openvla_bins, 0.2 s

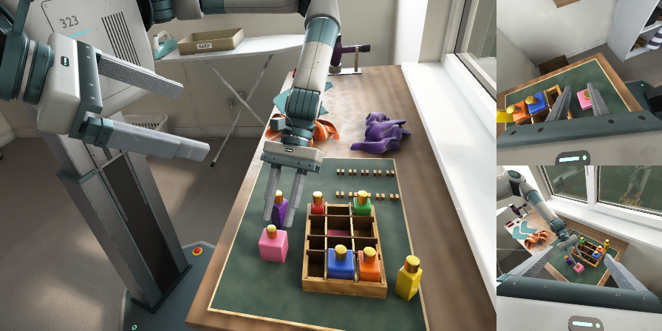R -89 -67 433, 75 16 64, 37 70 -61, 128. L 65 117 697, -23 97 -3, -85 -18 50, 42. Camera 636, -15 -81 -56

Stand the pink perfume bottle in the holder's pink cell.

128 128 128 128 128 128 255 124 130 132 129 128 129 84
